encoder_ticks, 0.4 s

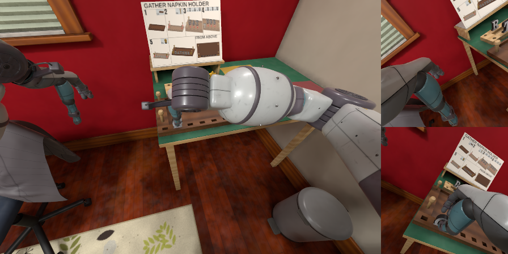R joints 104 42 -71 134 36 -99 84, 648 -53 83, 12 5 -99, 99 -8 11, 27, tips 22 34 153, 30 82 154, 6 82 154. L joints 82 49 -27 120 48 -98 40, 730 279 135, 0 0 -100, -100 0 0, 119, tips 22 14 152, 30 -130 154, 6 -130 154. Torso joints 272. Base. Camera 257 -18 459, 65 -15 -75, -23 -97 0
3235,2522,1243,3571,2462,918,3004,27,22,34,153,30,82,154,6,82,154,2978,2606,1742,3413,2590,931,2502,119,22,14,152,30,-130,154,6,-130,154,272,0,0,2048

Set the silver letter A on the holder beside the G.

3265,2522,1261,3571,2502,903,2998,27,22,34,153,30,82,154,6,82,154,2978,2606,1742,3414,2590,931,2502,119,22,14,152,30,-130,154,6,-130,154,272,0,0,2048
